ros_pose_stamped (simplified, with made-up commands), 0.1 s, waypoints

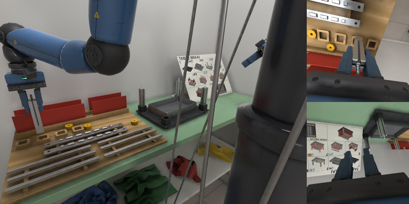R 432 -361 252, 47 53 -70, -75 66 0, 26. L 304 536 144, 0 0 -100, -37 93 1, 26. Base. Camera -284 260 362, 91 -20 -35, -22 -98 0
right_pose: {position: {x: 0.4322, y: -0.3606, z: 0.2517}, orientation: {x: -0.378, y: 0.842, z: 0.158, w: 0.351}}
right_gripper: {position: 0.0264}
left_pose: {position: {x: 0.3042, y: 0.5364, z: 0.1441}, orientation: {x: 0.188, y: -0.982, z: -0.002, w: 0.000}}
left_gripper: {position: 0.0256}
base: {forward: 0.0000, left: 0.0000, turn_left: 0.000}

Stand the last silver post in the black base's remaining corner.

right_pose: {position: {x: 0.4317, y: -0.3607, z: 0.2515}, orientation: {x: -0.383, y: 0.839, z: 0.156, w: 0.353}}
left_pose: {position: {x: 0.3055, y: 0.5067, z: 0.1442}, orientation: {x: 0.184, y: -0.983, z: -0.002, w: 0.000}}
left_gripper: {position: 0.0004}
base: {forward: 0.0000, left: -0.0005, turn_left: 0.000}
